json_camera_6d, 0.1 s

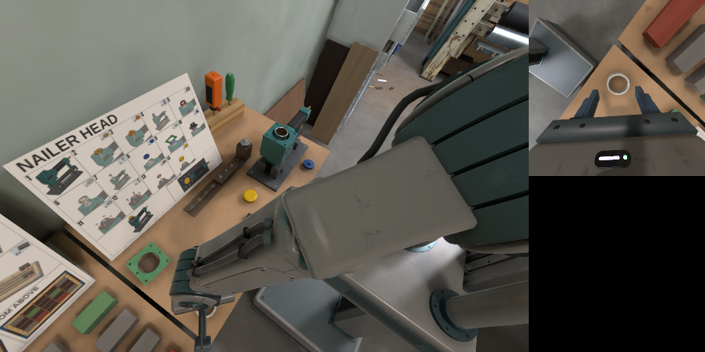R -128 277 524, -15 58 80, -96 10 -25, 66. Base. Camera 650, 16 -59 -79
{"arm": {"position": [-0.128, 0.277, 0.524], "rotation": [0.229, 0.806, -0.546, -0.962, 0.101, -0.254], "gripper": 0.066}, "base": [0.000, 0.000, 0.000]}

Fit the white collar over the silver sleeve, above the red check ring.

{"arm": {"position": [-0.131, 0.286, 0.530], "rotation": [0.229, 0.805, -0.548, -0.961, 0.099, -0.257], "gripper": 0.066}, "base": [0.000, 0.000, 0.000]}
